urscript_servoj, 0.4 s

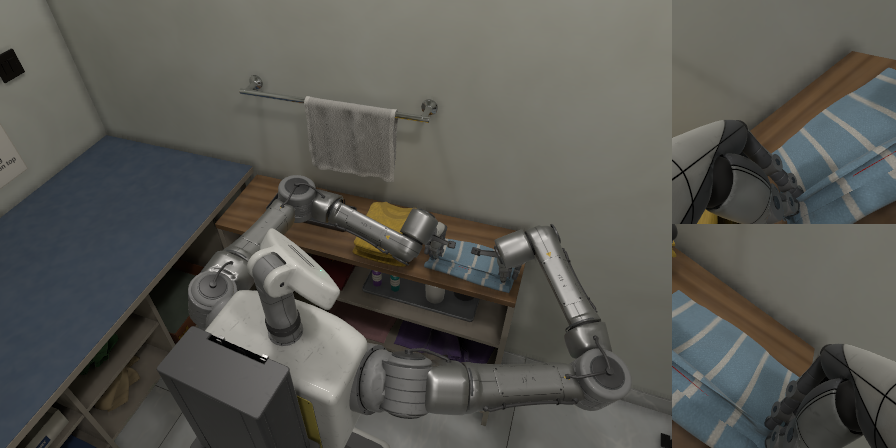R joints 46 69 -31 104 -119 76 -143, 626 -318 39, -1 0 -100, 100 2 -1, 0, tips 16 37 136, 25 50 134, 7 46 132, -11 51 132. L joints 88 22 -82 102 51 -88 102, 627 -117 36, 0 0 -100, -100 -2 0, 0, tips 18 -48 134, 28 -57 136, 4 -51 135, -11 -51 131. Torso joints 497. Base. Camera -397 -423 1161, 62 39 -68, 46 -89 -9
servoj([0.7953, 1.2031, -0.5449, 1.8139, -2.0823, 1.3180, -2.4906]) # right
rq_move(255) # right
set_thumb([0.016, 0.037, 0.136]) # right
set_index([0.025, 0.050, 0.134]) # right
set_middle([0.007, 0.046, 0.132]) # right
set_ring([-0.011, 0.051, 0.132]) # right
servoj([1.5343, 0.3874, -1.4338, 1.7834, 0.8927, -1.5282, 1.7854]) # left
rq_move(255) # left
set_thumb([0.018, -0.048, 0.134]) # left
set_index([0.028, -0.057, 0.136]) # left
set_middle([0.004, -0.051, 0.135]) # left
set_ring([-0.011, -0.051, 0.131]) # left
set_torso([0.497])
set_base([0.000, 0.000, 0.0000])

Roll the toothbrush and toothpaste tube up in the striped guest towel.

servoj([0.7748, 1.1906, -0.5528, 1.7982, -2.1113, 1.2813, -2.4988]) # right
set_thumb([0.022, 0.082, 0.115]) # right
set_index([0.019, 0.032, 0.125]) # right
set_middle([0.006, 0.042, 0.129]) # right
set_ring([-0.011, 0.052, 0.132]) # right
servoj([1.5175, 0.3841, -1.4475, 1.7769, 0.8689, -1.5193, 1.7898]) # left
set_thumb([0.023, -0.082, 0.115]) # left
set_index([0.019, -0.033, 0.125]) # left
set_middle([0.006, -0.041, 0.129]) # left
set_ring([-0.011, -0.052, 0.132]) # left
set_base([0.000, 0.000, 0.0014])
